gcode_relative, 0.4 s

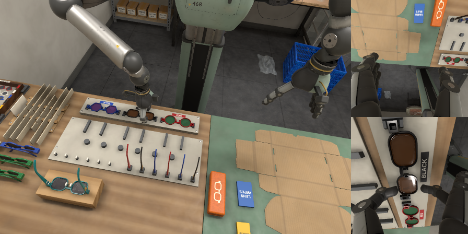R 384 -199 22, -2 11 -99, -100 0 2, 44, tips 0 -32 128, 23 100 132, 0 30 130, -23 102 129. L 486 290 327, 0 0 -100, 0 -100 0, 126, tips 0 76 145, 23 -74 147, 0 -74 147, -23 -74 147. Base. Camera 991 -34 815, -61 -4 -79, -16 98 8

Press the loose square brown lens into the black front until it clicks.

T1 G91 G1 X-22.4 Y1.6 Z-4.0 A-5.1 B-1.1 C0.0 S44.0
